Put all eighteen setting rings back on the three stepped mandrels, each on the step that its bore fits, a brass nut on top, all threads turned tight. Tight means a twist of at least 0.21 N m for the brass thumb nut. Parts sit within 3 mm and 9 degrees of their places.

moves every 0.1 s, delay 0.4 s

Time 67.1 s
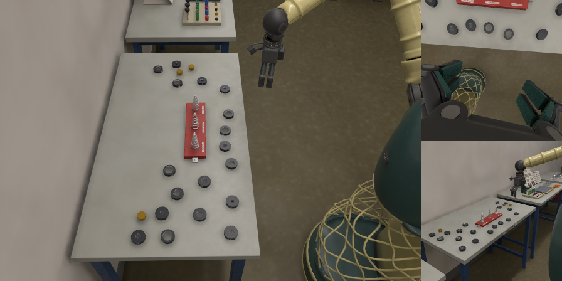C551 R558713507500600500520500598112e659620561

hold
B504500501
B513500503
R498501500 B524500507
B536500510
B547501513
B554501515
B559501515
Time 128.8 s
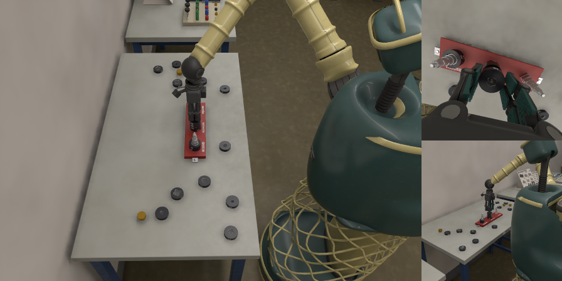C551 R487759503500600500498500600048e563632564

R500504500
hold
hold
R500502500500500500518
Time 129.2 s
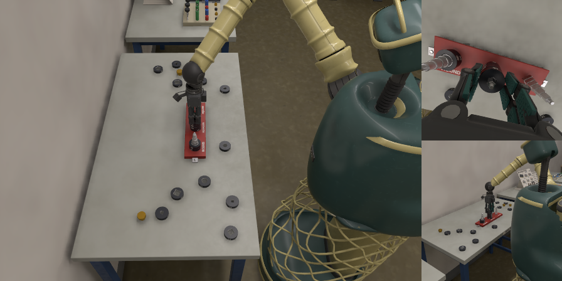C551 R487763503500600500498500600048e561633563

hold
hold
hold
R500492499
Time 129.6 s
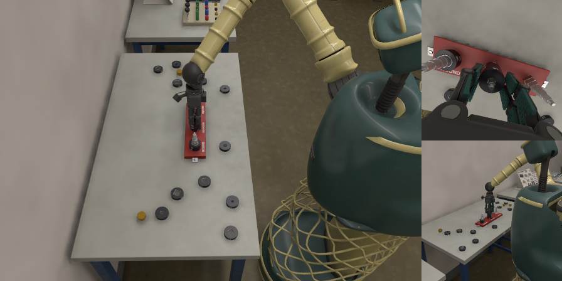C551 R487764503500600500498500600049e561633563

R500480499
R498471491e509491499
R494469477500501500500
R490477463500502499500
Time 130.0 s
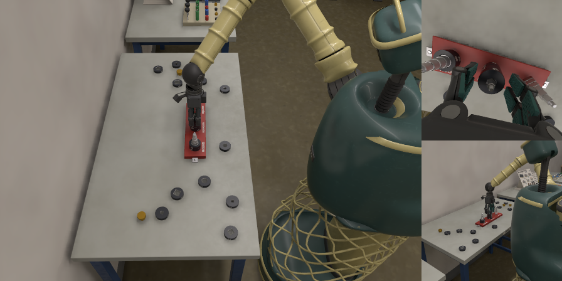C551 R487763503500600500498500600066e561633563

R487490451500503499500e477491466
R485501446500504500500e470496461
R485507446500504500500e468498457
R486509446499505500500e469501456
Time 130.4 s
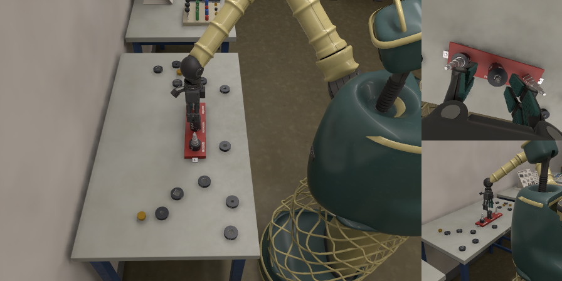C551 R485752495500600500500500600066e561628558

R486510445499506500500e471503456
R486511446499506500500e472505455
R486512447499505500500e473506455
R485512447499505501500e475508455
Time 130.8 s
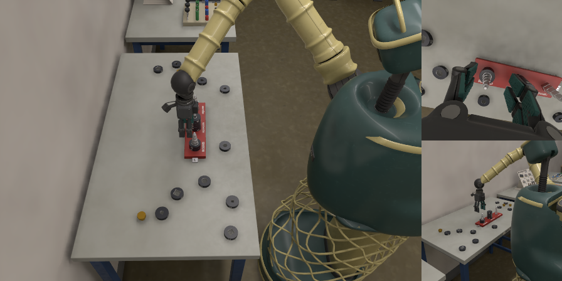C551 R478753472500600500506500600066e548627539

R486512446500506501500e476510454
R486511446500506501500e478511455
R486511446499506500500
R485512447499506500500
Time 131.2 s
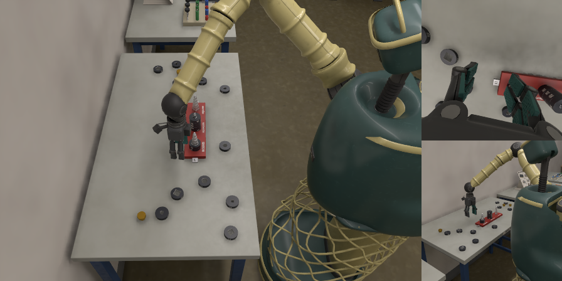C551 R472758449501600500515500599066e536629519

R485512447499505501500e484516455
R485512447499505501500e485519457
R485512448499505501500e486521457
R488515455e488520462
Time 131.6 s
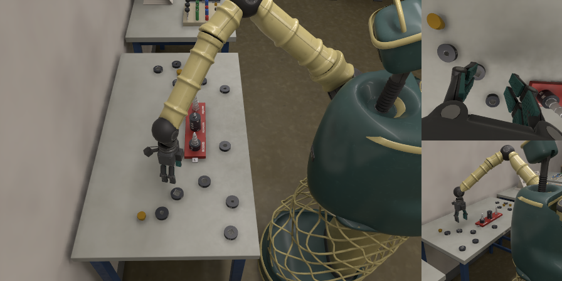C551 R465763426501600501523499597066e527635499

R492519469500502501500e490519472
R495517484e493514484
R497509495499501500500e497506494
Re500500499
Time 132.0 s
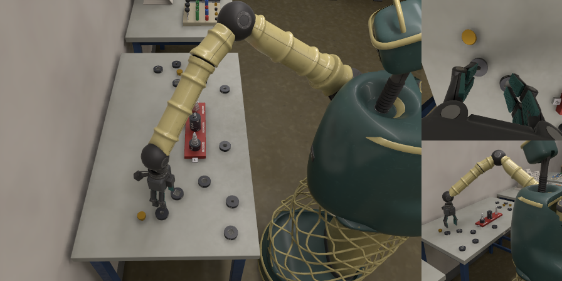C551 R459769404501600500529500596066e521643481

hold
R500499500500500501500
R500500500
hold
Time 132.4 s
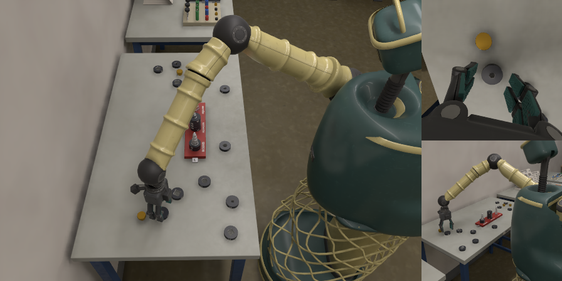C551 R458773400501600500531500595066e519647476

R501505501
R500514501500501500500
R500520500500502500500e494511497
R501519500500503500500
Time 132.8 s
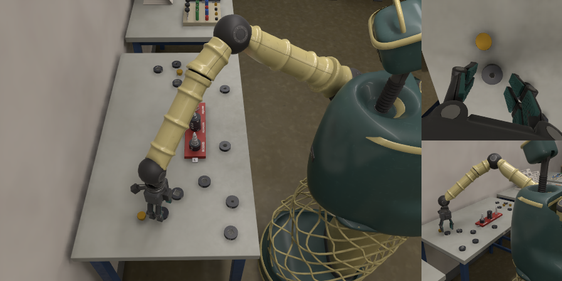C551 R458773400500600500531500595066e519647476

R501513500
R501505500500501500500
hold
hold
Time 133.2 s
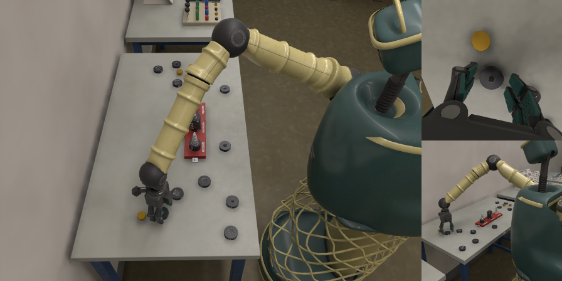C551 R458781400500600500533500594066e517650475

hold
R500499500500500500460
R500499500500500500460
R500500500500500500460
R500500500500500500460
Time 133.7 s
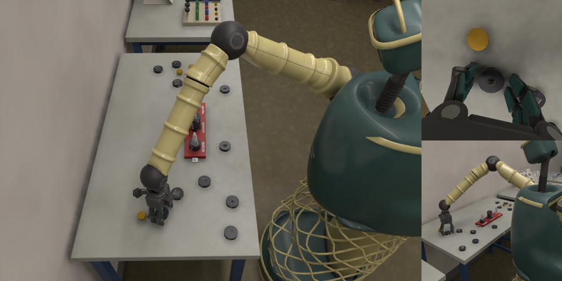C551 R458782400500600500534500594066e517651474

R500500500500500500490
R500500500500500500490
R501495502500500500490
R502484507
R505475518500499500500
R509472533500497500500e511477533
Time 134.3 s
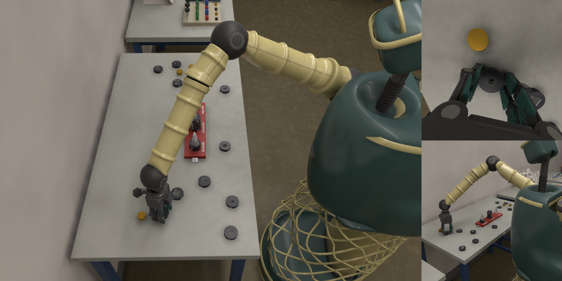C551 R458782400500600500534500594048e517651474

R511475544500495500500e513477542
R512480549500495500500e514479544
R513483550501495499500e515481544
R514483549501494499500e516483544
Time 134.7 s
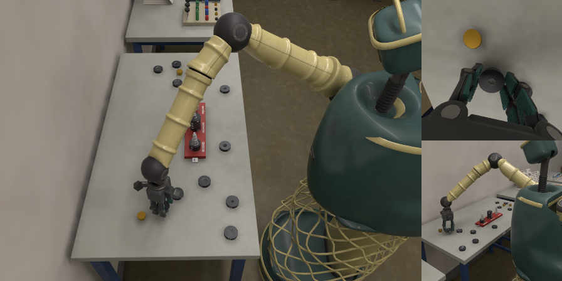C551 R460773408500600500532500595048e521643482

R514483550500494500500e518484545
R513483550500494500500e519486545
R513483550501494499500e520488545
R513484550501494499500e522490544
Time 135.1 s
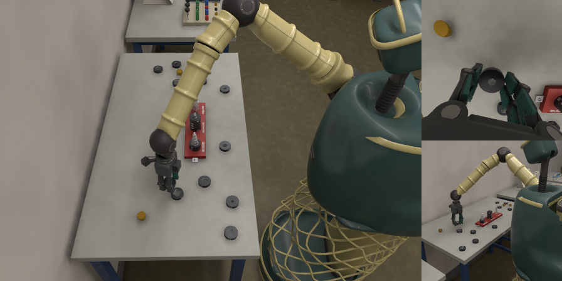C551 R466766429500600500524500597048e527635501

R513484550501493500500e525491544
R514484550501493500500e526493545
R514483550500494500500
R513484550500494499500
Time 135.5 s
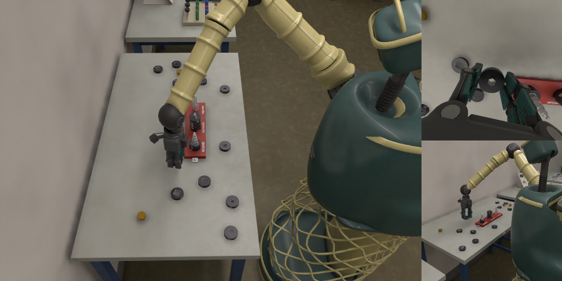C551 R472759450500600500516500599048e537629521

R513486551501494499500e529498543
R513488551501495500500e530501542
R513492552501496500500e531503541
R515495552501496500500e531506539
